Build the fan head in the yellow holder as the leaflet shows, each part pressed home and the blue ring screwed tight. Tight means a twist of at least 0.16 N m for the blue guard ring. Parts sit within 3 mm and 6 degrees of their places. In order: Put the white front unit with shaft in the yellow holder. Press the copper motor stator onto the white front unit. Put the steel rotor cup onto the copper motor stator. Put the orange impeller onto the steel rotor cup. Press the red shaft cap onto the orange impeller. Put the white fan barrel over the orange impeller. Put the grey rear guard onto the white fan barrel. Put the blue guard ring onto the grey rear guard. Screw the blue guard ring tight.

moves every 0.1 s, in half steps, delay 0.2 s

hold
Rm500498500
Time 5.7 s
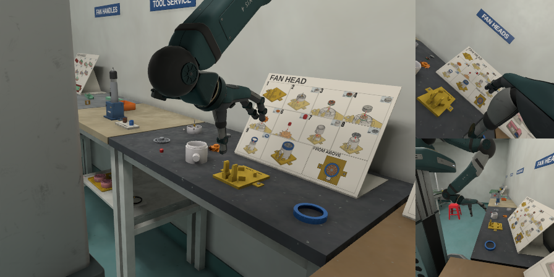C517 R522542409531588536564453560096t515488623i521606624m504606625e533446415

Ri498500500m500481499
Ri496500500m500456485
Ri495500500m501444462
Rm502458456
Ri498500500m502481468
hold
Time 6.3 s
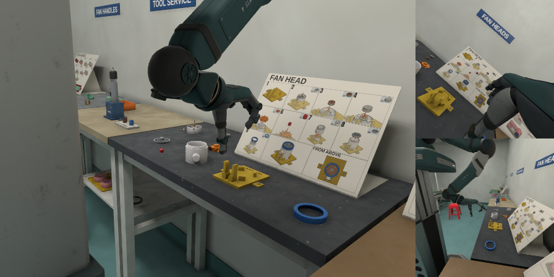C517 R522542409531588536565453560076t515488623i517605624m505553601e533446415

Rm501498493
Rt500501500i499499500m500500495
R500492500t500511501i499489501
R501482502t500509501
R504466505t500508501
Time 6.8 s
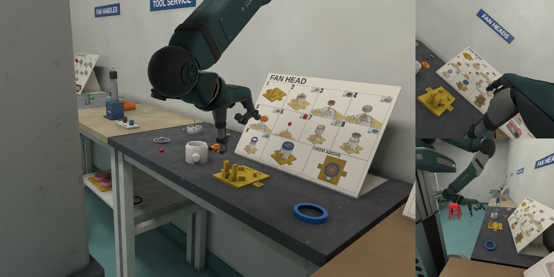C517 R522542409531588536565453560070t515489623i515604624m506543575e533446415

R508452510i500498500
R522448524t500511501i501490501m500500498
R539452545t500501500i500498500m500499500
R551458562500498500500t500507501i500492501m500500499
R555464567t500497500i500504500m500500501
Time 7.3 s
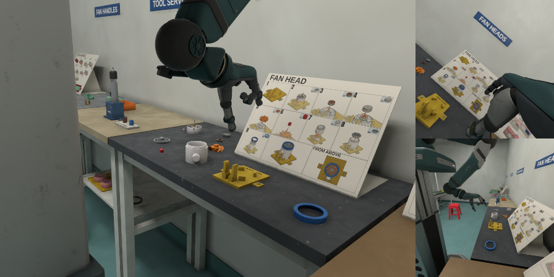C517 R525532413530588536565453560049t515502625i515590626m506544573e534435416

R551470560
R542476548t500497499
R531482535
R519488523
R511492513
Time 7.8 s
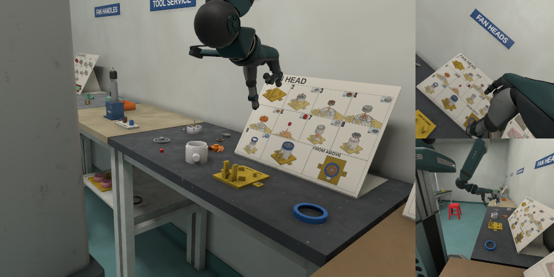C517 R539523429530588537564453561052t515501625i515592626m506543574e532410416

R507496506
R504498505
hold
hold
hold
